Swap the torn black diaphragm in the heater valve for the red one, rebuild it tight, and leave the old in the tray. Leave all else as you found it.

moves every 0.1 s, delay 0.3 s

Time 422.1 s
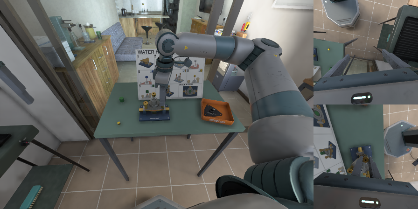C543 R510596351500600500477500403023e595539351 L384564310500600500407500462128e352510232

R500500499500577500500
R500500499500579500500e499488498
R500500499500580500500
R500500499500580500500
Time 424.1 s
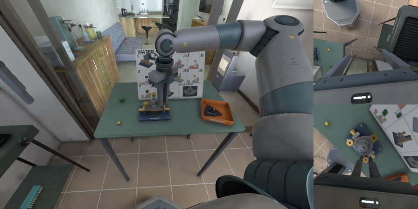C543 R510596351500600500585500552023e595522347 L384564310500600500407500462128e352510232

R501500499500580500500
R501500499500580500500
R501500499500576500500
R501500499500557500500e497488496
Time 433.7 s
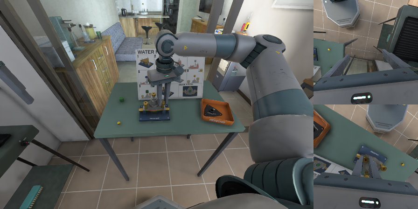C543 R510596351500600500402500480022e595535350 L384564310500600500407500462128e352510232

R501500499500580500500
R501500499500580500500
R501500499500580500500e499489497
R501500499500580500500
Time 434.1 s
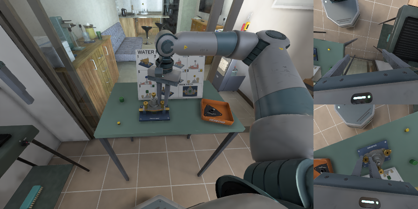C543 R510596351500600500420500560022e595532349 L384564310500600500407500462128e352510232

R501500499500580500500
R501500499500580500500e498487497
R501500499500580500500
R501500499500580500500
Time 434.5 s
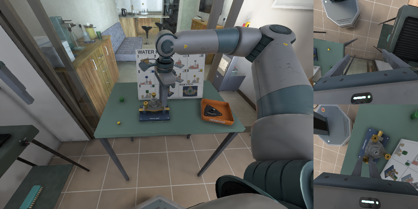C543 R510596351500600500493500600022e595528348 L384564310500600500407500462128e352510232

R501500499500580500500e498486496
R501500499500580500500
R501500499500580500500
R501500499500580500500e497486496
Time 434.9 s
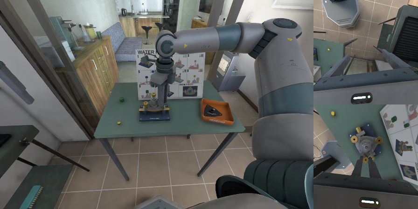C543 R510597351500600500571500570022e595524347 L384564310500600500407500462128e352510232

R500500499500579500500
R500500499500579500500
R500500499500580500500e496485495
R500500499500578500500
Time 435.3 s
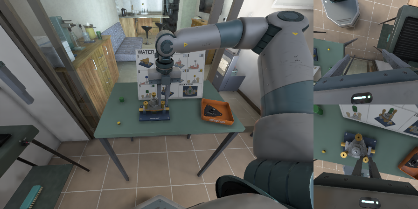C543 R510596351500600500600500493022e595519346 L384564310500600500407500462128e352510232

R500500499500561500500
R500500499500537500500
R500500499500517500500
hold
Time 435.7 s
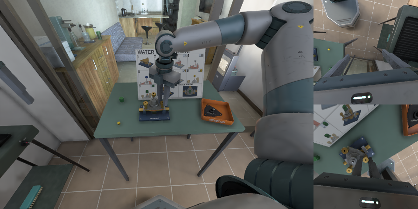C543 R510596351500600500561500421022e594515344 L384564310500600500407500462128e352510232

hold
hold
R500499499500500500500
hold
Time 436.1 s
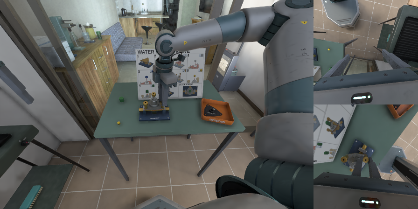C543 R510596351500600500541500409022e594514344 L384564310500600500407500462128e352510232

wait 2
R500499499500496500510
R500499499500478500500
R500500499500457500500
R501500499500440500500e502513505
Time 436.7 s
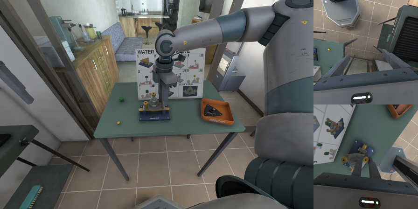C543 R510596351500600500541500409032e594514344 L384564310500600500407500462128e352510232

R501500499500432500500
R501499499500429500500
R501499499500428500500
R501499499500427500500e502513505
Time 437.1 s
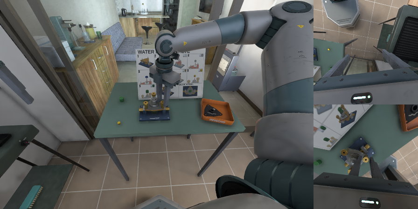C543 R510596351500600500581500442032e594517345 L384564310500600500407500462128e352510232

R501499500500427500500
R500499499500427500500
R500499499500431500500
R500500499500449500500
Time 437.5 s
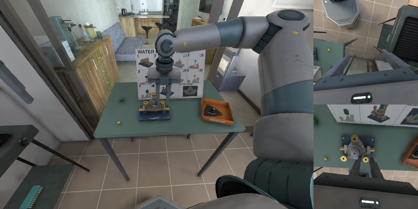C543 R510596351500600500599500515032e595521346 L384564310500600500407500462128e352510232

R501499500500473501468e500504501
R501499500500504500500
R501499499500530500500
R501499499500547500500
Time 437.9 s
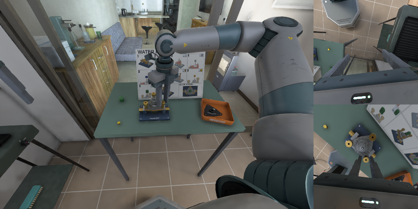C543 R510596351500600500572500569032e595525348 L384564310500600500407500462128e352510232

R501499499500555500500e498490497
R501499499500557500500
R500499499500558500500
R500499499500558500500
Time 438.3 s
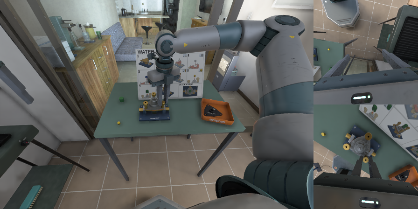C543 R510596351500600500593500537023e595523347 L384564310500600500407500462128e352510232

R500499499500555500500
R500499499500541500500e498491498
hold
hold
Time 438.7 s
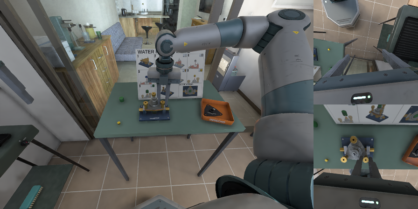C543 R510596351500600500597500477023e595520346 L384564310500600500407500462128e352510232

hold
hold
hold
R500499499500516500500
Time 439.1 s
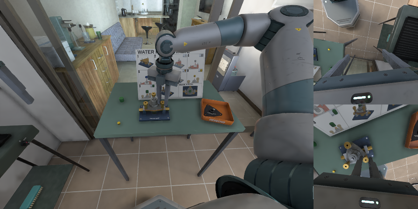C543 R510597351500600500590500457023e594518345 L384564310500600500407500462128e352510232

R500499499500530500500
R500499499500530500500
hold
hold
hold
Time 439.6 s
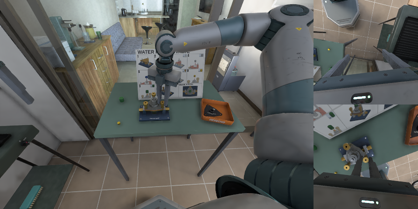C543 R510597351500600500582500443023e594517345 L384564310500600500407500462128e352510232

hold
hold
R500499499501502500510
R500499499501502500509
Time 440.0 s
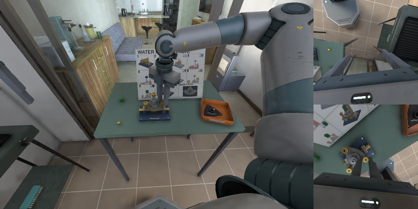C543 R510597351500600500575500434023e594517345 L384564310500600500407500462128e352510232

hold
R501499499
R501497499500500500500
R501490499500497500500
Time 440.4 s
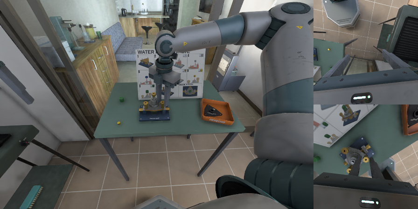C543 R510596351500600500575500433032e594517345 L384564310500600500407500462128e352510232

R500481499500492501500
R493473497500486500500
R482471495500480500500
R464478490500476500500e463486506
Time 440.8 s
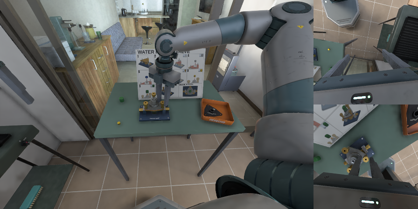C543 R510594351500600500576500435032e594516344 L384564310500600500407500462128e352510232

R448489486500473500500
R437501483500473500500
R432509482500473500500
R431517481500473500500
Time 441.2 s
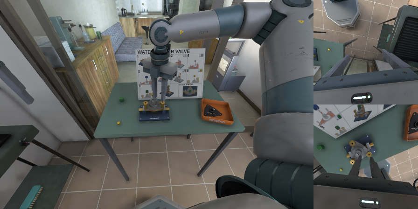C543 R501587349500600500589500454032e586512346 L384564310500600500407500462128e352510232

R432522481500473501500
R433528482500473501500e429516510
R436532483500473501500
R441537484500473501500
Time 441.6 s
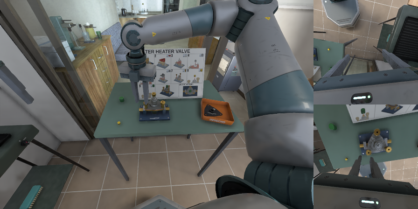C543 R480591343501600500598499482032e564513350 L384564310500600500407500462128e353510232

R448539486500473501500
R462537489500473501500
R475533493501473501500
R488525496500473501500
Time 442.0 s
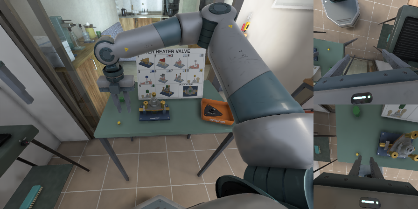C543 R461602338501600500599499511032e544519352 L384564310500600500407500462128e353510232

R495518498500474501500
R499511499500481501500
R500507499
hold
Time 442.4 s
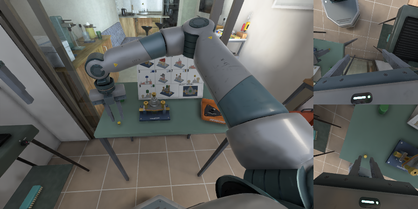C543 R455611337501600500592500539032e536527353 L384564310500600500407500462128e353510232

hold
hold
hold
R502506500
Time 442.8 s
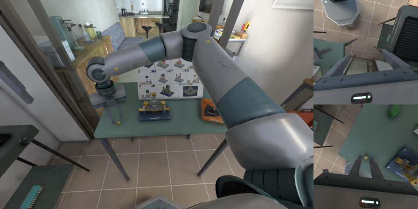C543 R454613337500600500588500548032e536529354 L384564310500600500407500462128e353510232

R502512500
R503515500
R502514500
R502510500
hold
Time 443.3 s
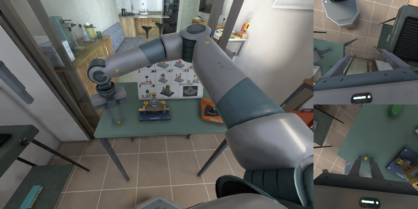C543 R455616337500600500588500548032e536530354 L384564310500600500407500462128e353510232

R501502499
hold
R501500499500500500468
hold
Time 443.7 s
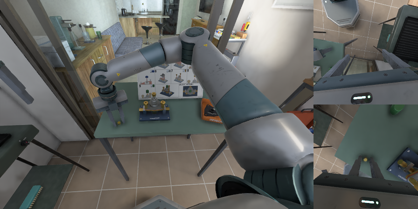C543 R455619337500600500588500548032e536532355 L384564310500600500407500462128e353510232

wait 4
R502490500500497500500
R504480501500493500500
R513466505500486500500e516481498
R525456509500480500500e529478499
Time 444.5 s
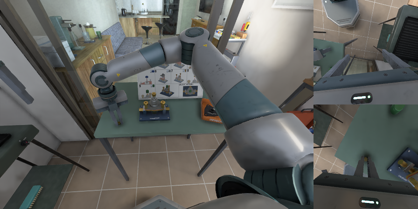C543 R455619337500600500588500548013e536532355 L384564310500600500407500462128e353510232

R538451514500476500500
R547452518500474500500
R554456522500473500500
R557459523500473500500
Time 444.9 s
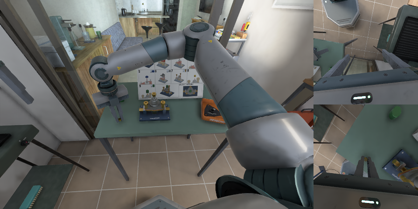C543 R459609339500600500580500560013e543526354 L384564310500600500407500462128e353510232

R559463524500473499500
R561467524500473499500
R560471524500473499500e558500493
R558477523500473499500e554503492
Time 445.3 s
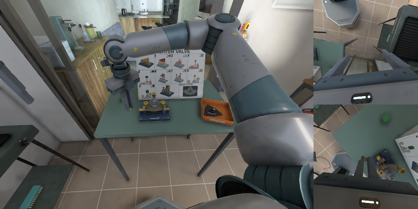C543 R475595345499600500559500581013e562522354 L384564310500600500407500462128e352510232

R548485519500473499500e544505493
R537494514500473499500
R522501508500473500500
R512506504500475500500
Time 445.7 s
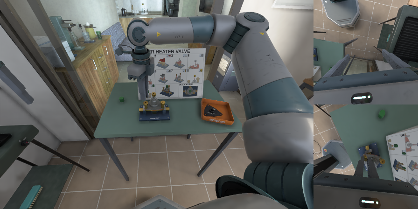C543 R493587353500600500533500594013e580523352 L384564310500600500407500462128e352510232

R504507502500482500500
R502506500
hold
hold
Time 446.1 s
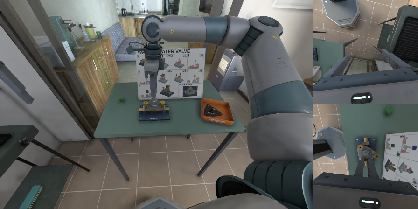C543 R500587356500600500506500600013e585526351 L384564310500600500407500462128e352510232

hold
hold
R500500499
R500501499
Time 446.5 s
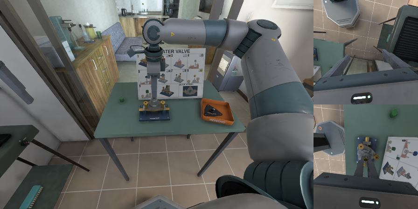C543 R500588356500600500500500600013e585527352 L384564310500600500407500462128e352510232

R499503499
R500504499
R500506499
R501507499
R501507500
R501508500
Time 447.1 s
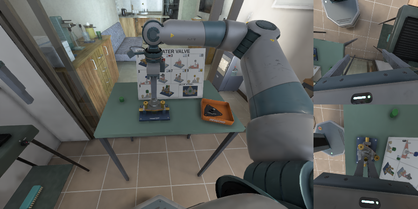C543 R500590356500600500500500600013e585527352 L384564310500600500407500462128e352510232

R501508499
R501508499
hold
hold
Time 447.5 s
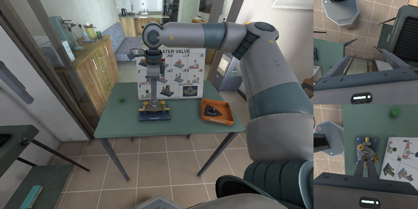C543 R500592356500600500500500600013e585528352 L384564310500600500407500462128e352510232

R501507499
R501508499
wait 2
R501504499
R501500499500500500515
R501499499
hold
